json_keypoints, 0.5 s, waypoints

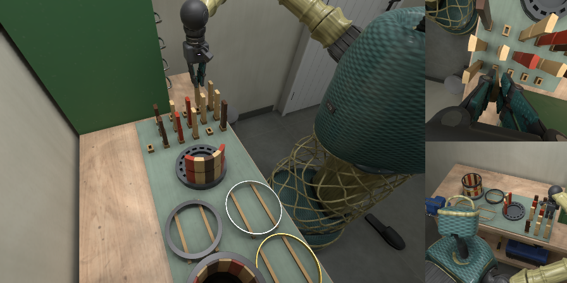R 688 -157 192, 0 0 -100, 95 30 0, 13. Base. Camera 691 562 653, -6 -65 -76, -100 8 1
{"arm": {"points": [687.7, -156.7, 311.8, 672.1, -161.6, 191.8, 703.3, -151.7, 191.9]}, "base": [0.0, 0.0, 0.000]}

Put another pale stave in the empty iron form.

{"arm": {"points": [688.9, -137.2, 441.8, 675.8, -137.3, 321.8, 702.8, -136.1, 321.9]}, "base": [-0.1, 0.0, 0.000]}
